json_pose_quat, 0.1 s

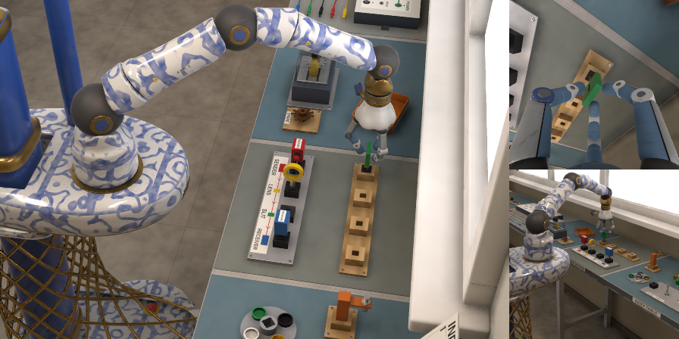R 633 202 89, 0 -1 -100, 100 0 0, 29, tips 0 -24 146, 19 12 145, -19 11 145. Base. Camera 627 -1306 1404, -13 72 -68, 98 18 0
{"arm": {"position": [0.633, 0.202, 0.089], "rotation": [0.003, 0.707, 0.707, -0.001], "gripper": 0.029, "thumb": [0.000, -0.024, 0.146], "index": [0.019, 0.012, 0.145], "middle": [-0.019, 0.011, 0.145]}, "base": [0.000, 0.000, 0.000]}

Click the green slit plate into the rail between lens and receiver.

{"arm": {"position": [0.634, 0.203, 0.082], "gripper": 0.015, "thumb": [0.000, -0.014, 0.142], "index": [0.007, 0.005, 0.140], "middle": [-0.007, 0.004, 0.139]}}
